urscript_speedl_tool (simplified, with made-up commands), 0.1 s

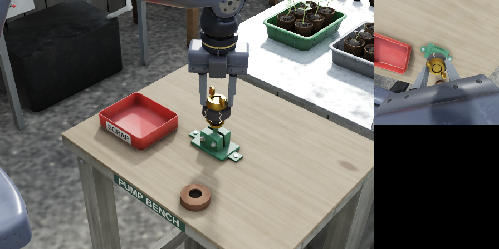R 59 587 856, 0 100 2, 100 0 -9, 43. Camera 711, 0 61 80, 100 0 0

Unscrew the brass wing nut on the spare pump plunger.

speedl(in_tool([0.001, 0.005, -0.002, 0.00, -0.01, -2.11]), a=5)
rq_move(178)
